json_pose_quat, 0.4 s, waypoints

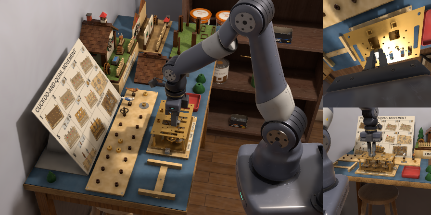R 372 -196 100, -1 0 -100, -24 -97 0, 13. Camera 461 956 1160, -3 -76 -65, -100 3 0
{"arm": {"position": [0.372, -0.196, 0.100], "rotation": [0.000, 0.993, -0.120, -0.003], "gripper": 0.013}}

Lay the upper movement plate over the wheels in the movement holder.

{"arm": {"position": [0.372, -0.196, 0.098], "rotation": [-0.001, 0.993, -0.121, -0.001], "gripper": 0.000}}
